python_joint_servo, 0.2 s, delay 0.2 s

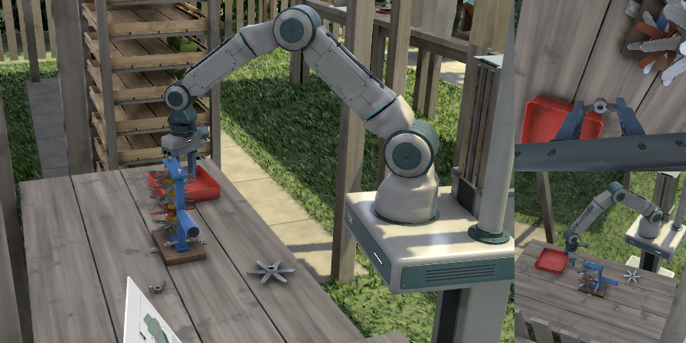R joints 32 42 4 86 -4 52 25, 566 -288 123, 0 0 -100, 79 61 0, 43. Torso joints 508. Camera 668 1321 791, -17 -91 -38, -98 18 1
arm.servo_j([0.563, 0.741, 0.069, 1.497, -0.063, 0.907, 0.437])
arm.gripper.move(0.043)
torso.move(0.508)

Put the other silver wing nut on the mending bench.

arm.servo_j([0.570, 0.890, 0.059, 1.516, -0.069, 0.735, 0.484])
arm.gripper.move(0.033)
torso.move(0.510)
